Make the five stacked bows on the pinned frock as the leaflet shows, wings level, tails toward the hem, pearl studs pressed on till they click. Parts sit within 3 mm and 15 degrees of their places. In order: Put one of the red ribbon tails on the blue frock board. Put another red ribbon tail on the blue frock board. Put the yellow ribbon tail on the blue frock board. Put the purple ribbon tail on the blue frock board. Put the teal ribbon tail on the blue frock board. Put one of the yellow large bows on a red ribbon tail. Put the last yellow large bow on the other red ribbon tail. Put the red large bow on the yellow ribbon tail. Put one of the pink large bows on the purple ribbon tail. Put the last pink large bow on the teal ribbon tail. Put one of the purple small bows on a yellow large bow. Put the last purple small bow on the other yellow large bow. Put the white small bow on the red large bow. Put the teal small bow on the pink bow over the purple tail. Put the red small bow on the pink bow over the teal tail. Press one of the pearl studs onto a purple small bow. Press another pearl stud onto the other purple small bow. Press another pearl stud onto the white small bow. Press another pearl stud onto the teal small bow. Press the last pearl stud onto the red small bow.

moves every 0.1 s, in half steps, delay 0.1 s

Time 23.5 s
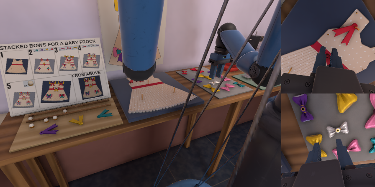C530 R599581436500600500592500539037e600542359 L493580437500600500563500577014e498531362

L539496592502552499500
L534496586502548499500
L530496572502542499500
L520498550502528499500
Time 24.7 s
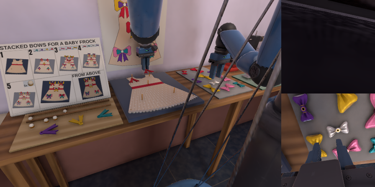C530 R599581436500600500592500539037e600542359 L506580463500600499593500537014e503513385

L521510504
L507510501
L500506500
L497508499
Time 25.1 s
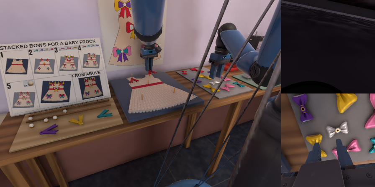C530 R599581436500600500592500539037e600542359 L510582464500600500593500536014e505512386

L499512498
L500518500
L500524500
L499526498
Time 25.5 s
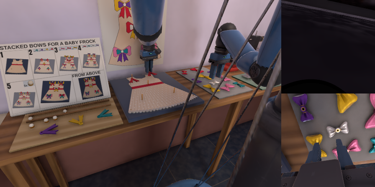C530 R599581436500600500592500539037e600542359 L510586464501600500593499536014e505511387

L500520500
L500514500
hold
L499502498
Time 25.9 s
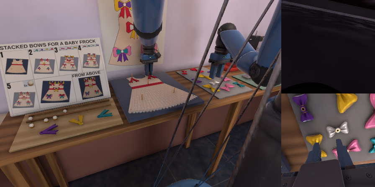C530 R599581436500600500592500539037e600542359 L510590464500600500593500536014e505509388

hold
hold
L499500498498500501515
L499500498498500501509
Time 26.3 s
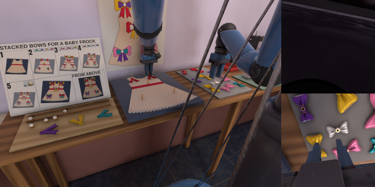C530 R599581436500600500592500539037e600542359 L510590464501600500593499536014e505510387

hold
hold
hold
L501498502
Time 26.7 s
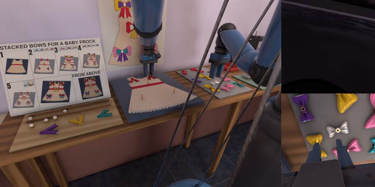C530 R599581436500600500592500539037e600542359 L510590464500600499593500536023e505509388

hold
hold
hold
L500486500
L499470498
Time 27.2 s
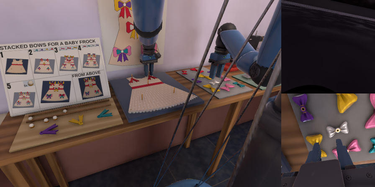C530 R599581436500600500592500539037e600542359 L510589464500600499593500536023e505509388

L497454493500496500500
L491446484500488500500
L477462462500466500500
L462488438500442500500
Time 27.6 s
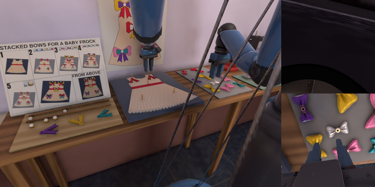C530 R599581436500600500592500539037e600542359 L509579462500600500590500543023e503517380

L453502424498430501500
L451502419498424501500
L448502418498422501500
L447502416498424501504
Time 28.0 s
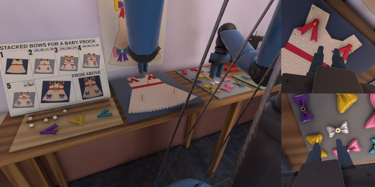C530 R599581436500600500592500539037e600542359 L500579447500600501561499579023e500527368

L450502417498424501500
L450502417498422501500
L448502418498422501500
L450502417497424499497
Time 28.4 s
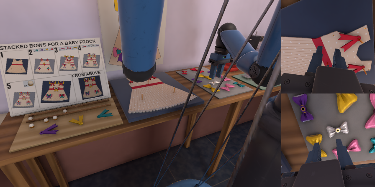C530 R599581436500600500592500539037e600542359 L489579429500600501507499600027e497535351

L450502417497424499500
L448502418498424501500
L449502420499426503500
L452500421498426501500
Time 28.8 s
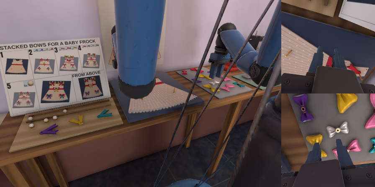C530 R599581436500600500592500539037e600542359 L476579408500600500444500583024e496540332

L455500424498426501500
L455502428498428501500
L452504423498428501500
L450504417498428501500
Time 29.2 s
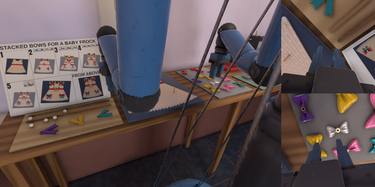C530 R599581436500600500592500539037e600542359 L467579394500600500411500545024e498541324

L447504416500426500500
L448504418498426501500
L448506418498426501500
L449506420499426503500
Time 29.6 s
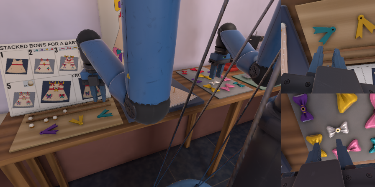C530 R599581436500600500592500539037e600542359 L454580373501600500402501483024e504541314

L454504426498432501500
L461502436498442501500
L471502454498458501500
L482502473498474501500
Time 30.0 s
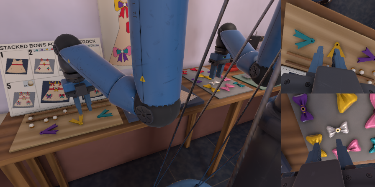C530 R599581436500600500592500539037e600542359 L445581359501600501419501441024e508541313

L491502489
L497500497498498501500
hold
hold
